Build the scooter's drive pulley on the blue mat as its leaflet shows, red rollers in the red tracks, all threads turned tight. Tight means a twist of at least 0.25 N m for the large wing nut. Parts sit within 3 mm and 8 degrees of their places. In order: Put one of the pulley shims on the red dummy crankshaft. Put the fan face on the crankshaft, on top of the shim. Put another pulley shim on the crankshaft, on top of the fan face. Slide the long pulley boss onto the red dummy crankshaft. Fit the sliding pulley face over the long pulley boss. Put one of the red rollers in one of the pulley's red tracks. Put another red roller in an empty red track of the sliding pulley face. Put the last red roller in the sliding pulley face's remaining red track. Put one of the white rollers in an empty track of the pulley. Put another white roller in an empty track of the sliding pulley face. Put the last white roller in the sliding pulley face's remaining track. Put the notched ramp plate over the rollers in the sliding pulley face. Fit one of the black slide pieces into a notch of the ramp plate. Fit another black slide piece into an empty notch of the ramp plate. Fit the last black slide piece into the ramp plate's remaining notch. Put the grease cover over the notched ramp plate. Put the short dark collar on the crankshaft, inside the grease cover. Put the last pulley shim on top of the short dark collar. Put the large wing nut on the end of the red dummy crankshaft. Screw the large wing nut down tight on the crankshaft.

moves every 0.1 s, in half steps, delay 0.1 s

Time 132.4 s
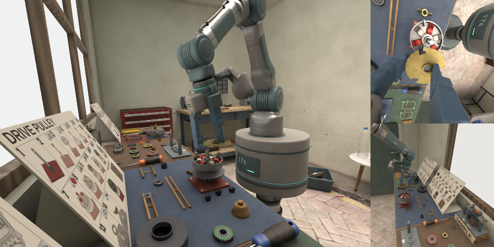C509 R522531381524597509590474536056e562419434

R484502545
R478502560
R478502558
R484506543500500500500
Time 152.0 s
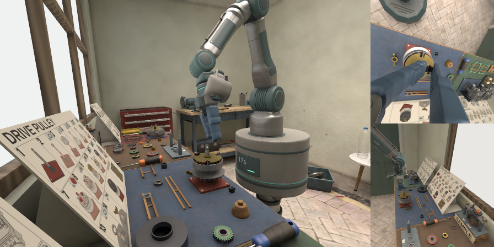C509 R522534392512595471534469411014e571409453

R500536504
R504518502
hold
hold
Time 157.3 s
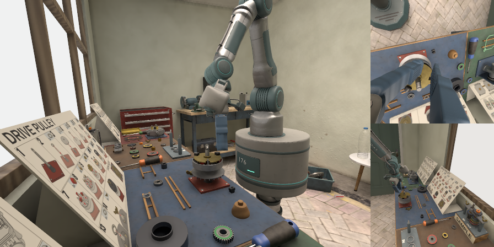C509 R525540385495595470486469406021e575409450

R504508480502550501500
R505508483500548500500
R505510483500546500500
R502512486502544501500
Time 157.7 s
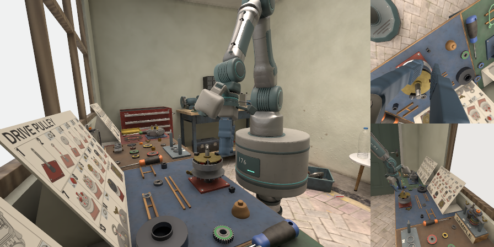C509 R526542380485596475451470418021e576410445

R503516488503544499500
R502520490501546498500
R503524493500548500500
R502528496502546501500
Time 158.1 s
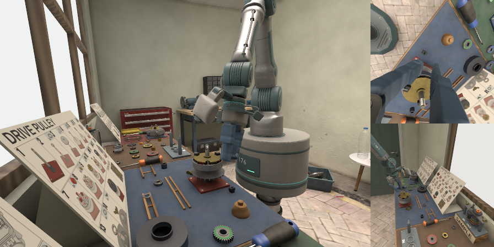C509 R526546377479596481427472437021e575413439

R501528498502540501500
R499522502500530500500
R501510503
hold
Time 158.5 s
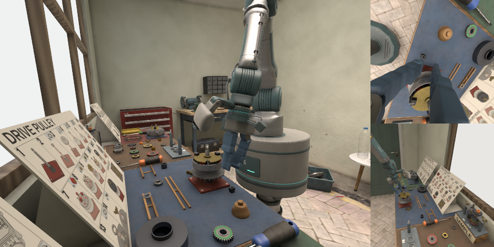C509 R526551376475596488415472456021e574415434

hold
hold
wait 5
R500498504
hold
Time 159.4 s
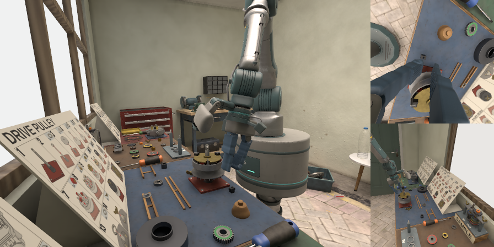C509 R526551376475596488414472457021e574415434

hold
hold
R504516502
R504538500500496500500
R505556498501494498500
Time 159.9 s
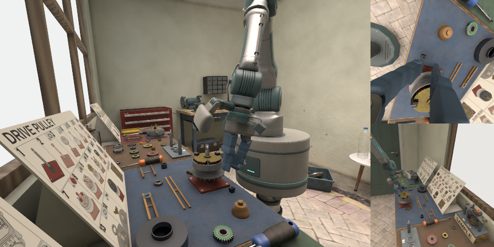C509 R526552376475596488414472457021e573415433

R504558495500494500500
R505548498
R506536502
R503524503
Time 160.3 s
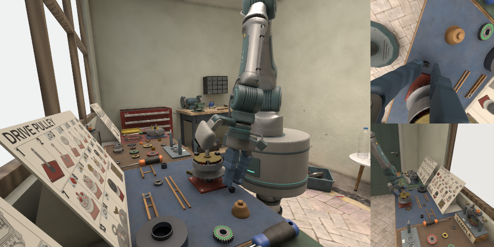C509 R527564375476596488416473454021e569421425

R503516503
R503506503
hold
hold
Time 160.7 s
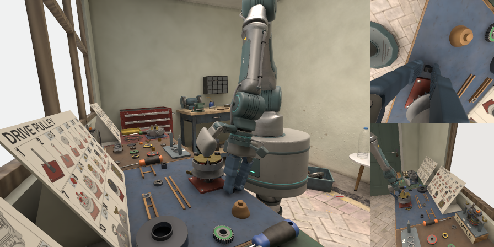C509 R528568375476596487416473454021e567423423

hold
hold
R501498503500500500488
hold
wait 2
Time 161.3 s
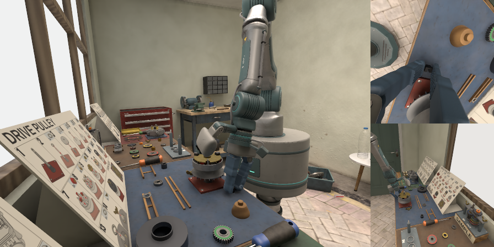C509 R528568375476596487416473454015e567423423

hold
R501498503498500499494
hold
hold
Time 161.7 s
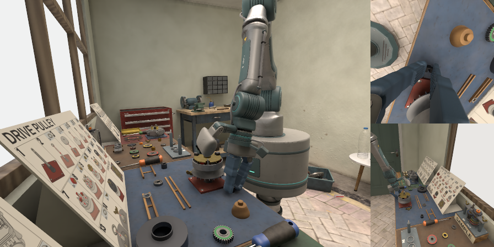C509 R528568375476596487416473454014e567423423

hold
R501478503
R501458503500496500500
R501452503500482500500
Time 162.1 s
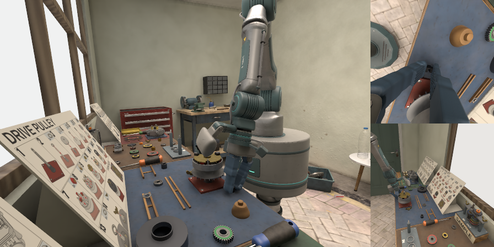C509 R528567375476596487416473454014e568422424

R502460501500468500500
R503468499500462500500
R503470499500460500500
R504472502498460499500
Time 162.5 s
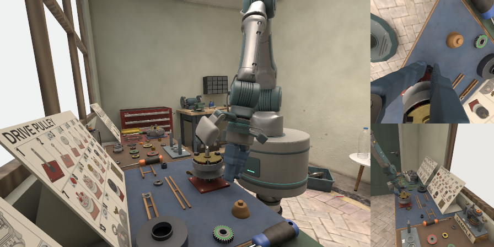C509 R528559375478596483425472440014e570418430

R504474502498460499500
R502474501498460499500
R503476499500460500500
R503474499498456499500
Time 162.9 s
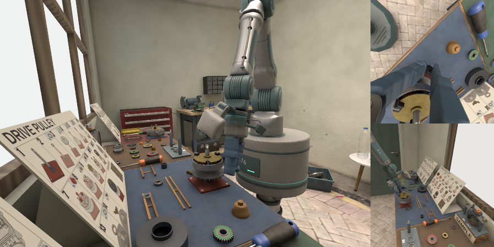C509 R528554375484596477445472421014e571415435

R504472500497452501500
R501470503498446499500
R499468502498440499500
R496466500498430499500
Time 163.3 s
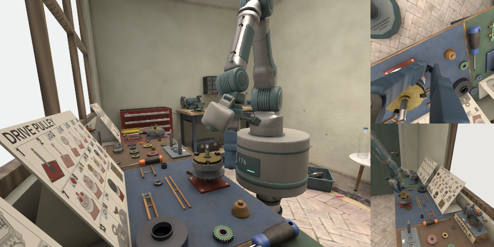C509 R528549375492596473473472408014e571413439

R493464501498424499500
R486462503498416499500
R481464505498412499500
R476466505498410499500
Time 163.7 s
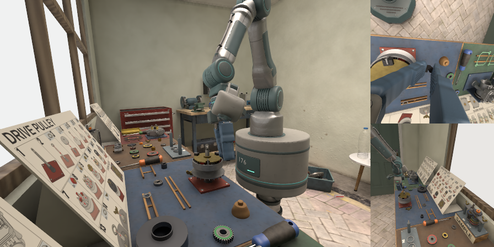C509 R526541375509596472530471409014e567414442

R473470508499410497500
R468474509499412497500
R464480509499414497500
R466496508498422499500
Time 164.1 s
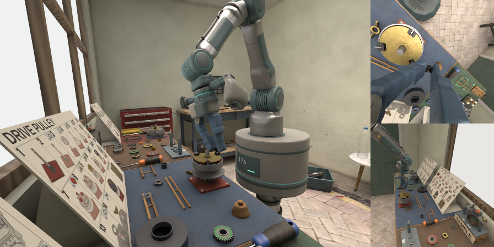C509 R520536376524595482577470444014e559418438

R473514508500430500500
R484526507500444500500
R494526504500458500500
R500516504500476500500
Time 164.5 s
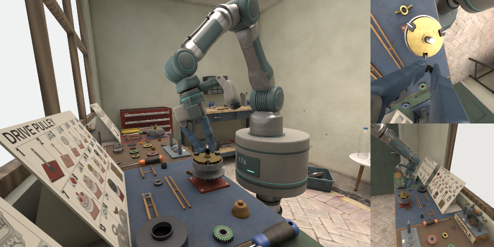C509 R515538377530595494593469481014e554423434

hold
hold
R501498503
hold
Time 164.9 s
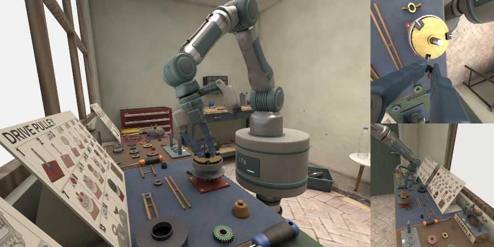C509 R515540377531595497595469491014e553425432

hold
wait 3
R503502519499498493500
R504504532498496488500
R504508532498498488500
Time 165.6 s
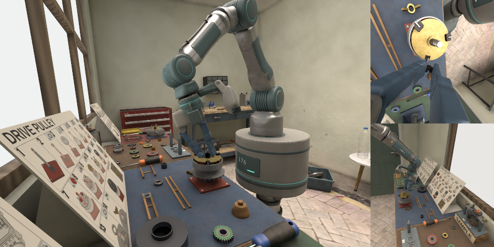C509 R515541379533594497594466492014e552425432

R503508519500498494500
R503510510
R501510503
hold
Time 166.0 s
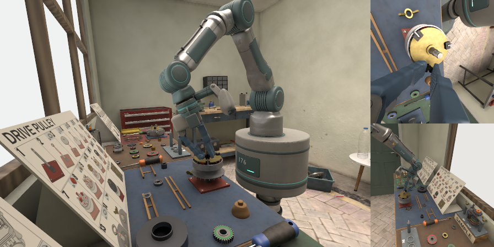C509 R515543382537593497592463493014e549426433

hold
hold
R502500501
R502502501
R502504501
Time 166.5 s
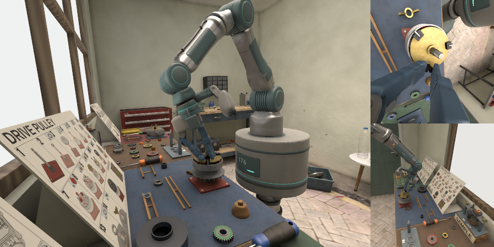C509 R515544382537593498592463493014e549426432

R501504503
R501504503
R501504503
hold
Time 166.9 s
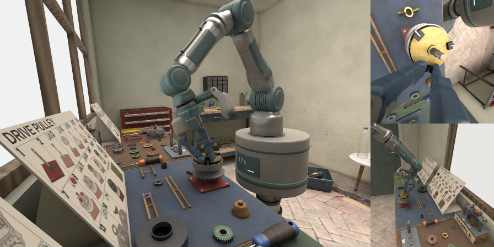C509 R515545382537593498592463493014e549427432

hold
hold
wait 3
R497498501500512500500
R494498500500522500500
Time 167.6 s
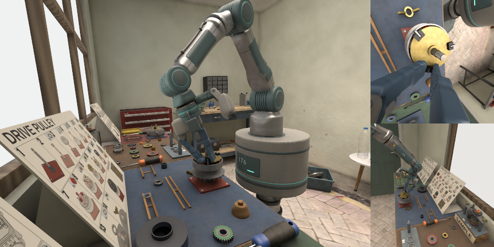C509 R515546382537593497593463493014e549427432

R495498502498518499500
hold
hold
hold
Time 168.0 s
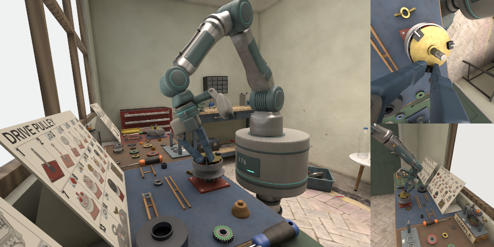C509 R514546382537593493591462484014e548427433

R501498503500500500510
R501498503500500500505
hold
hold
R500494500
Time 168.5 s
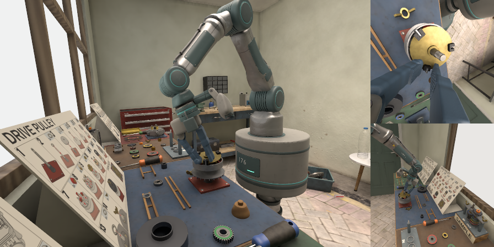C509 R515546382537593493591462483024e548426433

R502482501
R504462502
R504442502
R497432501
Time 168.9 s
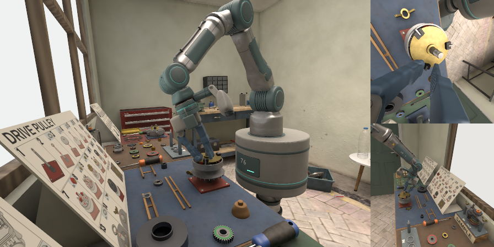C509 R515542382537593493591462483019e550425434

R491434501
R487446501
R487462501500500500500
R491478501
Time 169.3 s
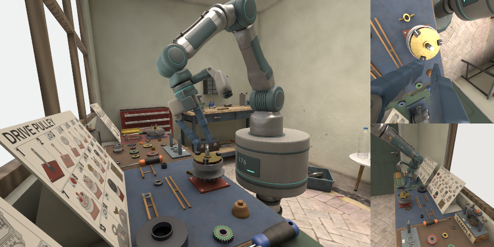C509 R513530382537593493591462483019e553422437

R497488501
hold
hold
hold
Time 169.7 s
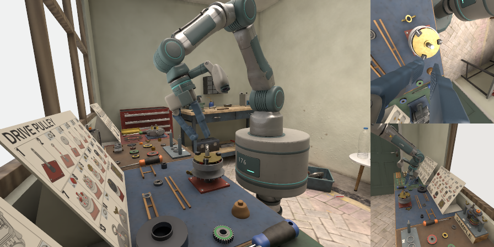C509 R512527381537593493591463483019e553421438

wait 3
R494506482501496503531
R484514459500490504500
R474526431501482509500
R468532415502476512500
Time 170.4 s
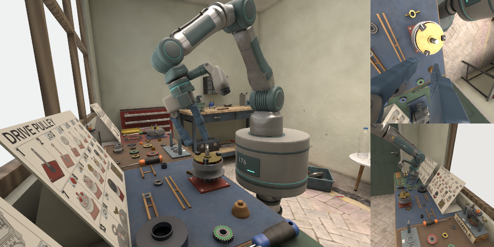C509 R510529376535593495593464487046e552424435

R465536406500472515500
R465538401499468517500
R463538400496464520500
R461538400496464520500
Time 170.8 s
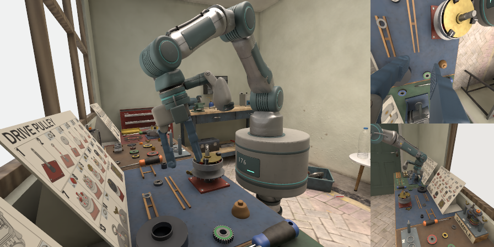C509 R502537356526597503596474507050e546436420

R462536402495468517500
R464534408496472516500
R468528420495476513500
R475522436495482511500
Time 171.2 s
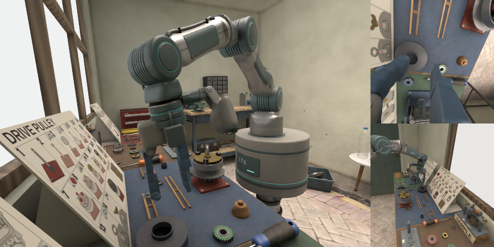C509 R495545336514599505595485528050e543452406

R481516456495488507500
R491510470496494505500
R495502487
R499498497
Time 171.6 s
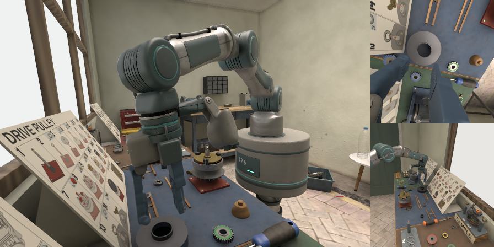C509 R491548327510599504593489536050e542464399

hold
hold
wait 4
R498514514
R494532526
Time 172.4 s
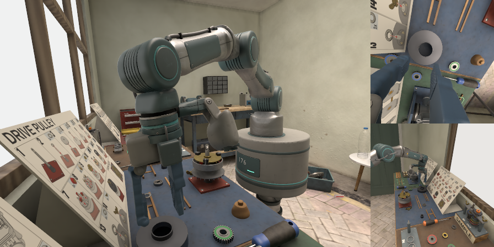C509 R491548327509599503593490536050e542464399

R489546537
R490546535
R494542526
R497534514
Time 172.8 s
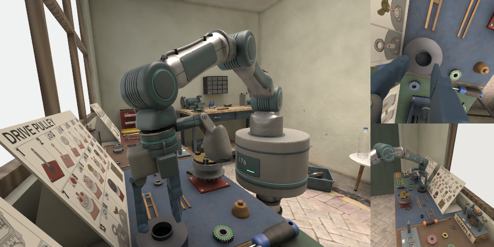C509 R489557333510599504593490536050e540463401

R498524506
R498516504
R499506502
hold
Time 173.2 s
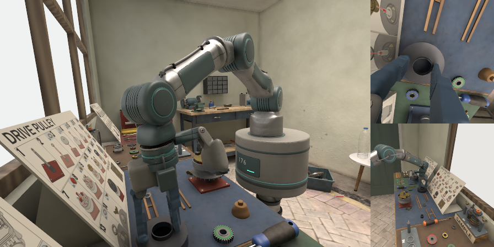C509 R488563334510599504593490536050e539465401

hold
R501498503500498500490
R501498503501498498490
R501498503501500498485
hold
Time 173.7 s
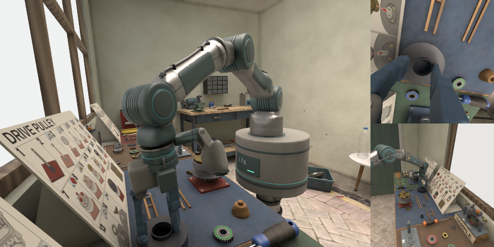C509 R488563334509599504593490536050e539466401

hold
hold
hold
R501498503500500500490
hold
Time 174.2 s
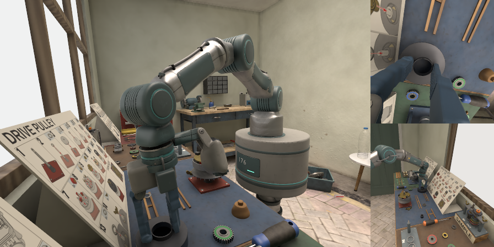C509 R488563334510599504593489536043e539466401

hold
R501474503
R503446503
R505406509
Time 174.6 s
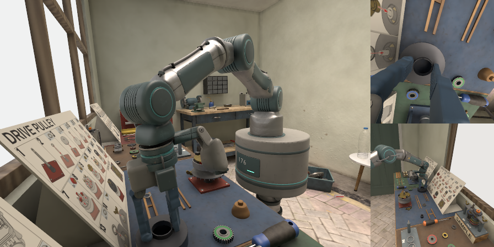C509 R488559334510599504593489536042e539464401

R509384519500504500500
R517374537500506500500
R528384557500506500500
R543406580500504500500
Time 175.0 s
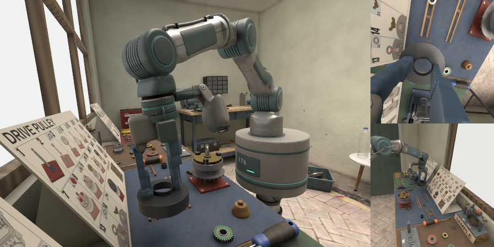C509 R491539339510599503594490534042e542453406

R552430599500506500500
R558456612501506498500
R562472618501506498500
R563484621503506499500
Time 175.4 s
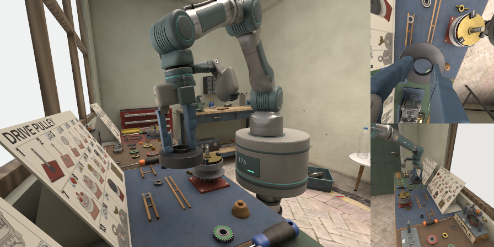C509 R501527358510599502595490530042e552431421

R563486621503506499500
R559488615503506499500
R554490605
R545494585500504500500
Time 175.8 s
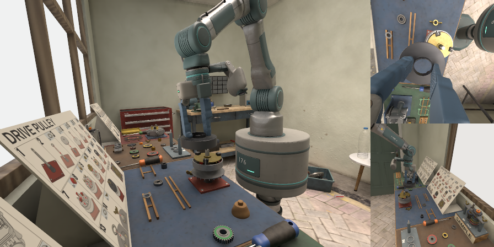C509 R513525381510599502596490526042e564416438

R534500566
R520510541
R511518522503500499500
R505514509
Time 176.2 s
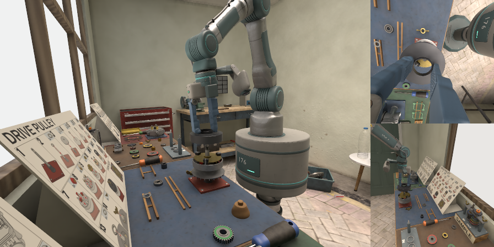C509 R519527393510599502596490525042e570411447

hold
hold
hold
hold
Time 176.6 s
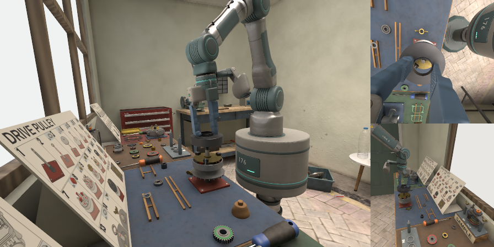C509 R519528394510599503596489525042e570411447

hold
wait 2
R501520503
R501544503
R500552500
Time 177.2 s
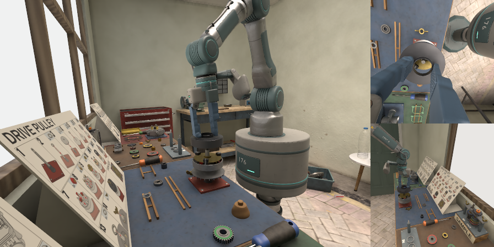C509 R519530394510599503596489525042e570412446

R500542500
R503534503
R503528503
R501524503
